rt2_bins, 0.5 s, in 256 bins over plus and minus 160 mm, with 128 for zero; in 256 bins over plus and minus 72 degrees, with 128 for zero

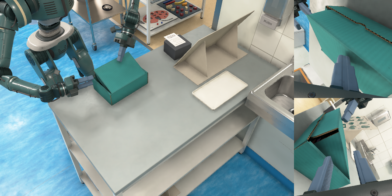R 498 -189 980, 38 92 -9, 34 -5 94, 38. L 524 -6 1004, 15 -68 -71, 13 73 -67, 0. Base. Camera 1297 -778 1888, -42 54 -73, 79 61 -1

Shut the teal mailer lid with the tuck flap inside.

0 116 99 147 128 128 128 199 116 134 104 127 124 133 255 128 128 128
